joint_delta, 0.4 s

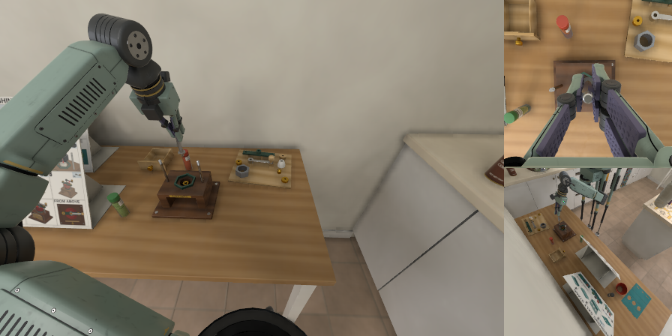R joints -78 104 60 96 80 96 -21, 719 221 264, 38 -1 -92, -4 -100 0, 9. Torso joints 614. Base. Camera 241 1 534, 76 0 -64, 1 -100 0

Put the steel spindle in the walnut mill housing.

R459440531572538472494491 B500500500
